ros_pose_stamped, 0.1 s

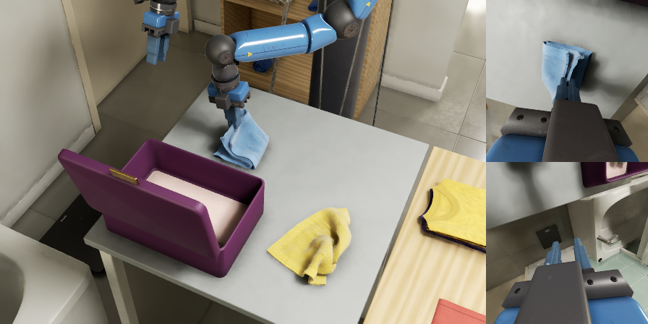R 437 -305 212, 38 0 -93, 93 0 38, 28. L 447 -62 103, -1 15 -99, 10 -98 -15, 4. Base. Camera 1448 541 1225, -58 -34 -74, -50 87 0
right_pose: {position: {x: 0.4370, y: -0.3050, z: 0.2117}, orientation: {x: 0.693, y: 0.694, z: 0.136, w: 0.138}}
right_gripper: {position: 0.0282}
left_pose: {position: {x: 0.4474, y: -0.0622, z: 0.1025}, orientation: {x: -0.996, y: -0.050, z: 0.004, w: 0.075}}
left_gripper: {position: 0.0039}
base: {forward: 0.0000, left: 0.0000, turn_left: 0.000}

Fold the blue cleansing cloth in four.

right_pose: {position: {x: 0.4372, y: -0.3051, z: 0.2117}, orientation: {x: 0.693, y: 0.694, z: 0.136, w: 0.138}}
left_pose: {position: {x: 0.4497, y: -0.0806, z: 0.0892}, orientation: {x: -0.995, y: -0.050, z: 0.003, w: 0.088}}
left_gripper: {position: 0.0042}
base: {forward: 0.0001, left: 0.0000, turn_left: 0.000}
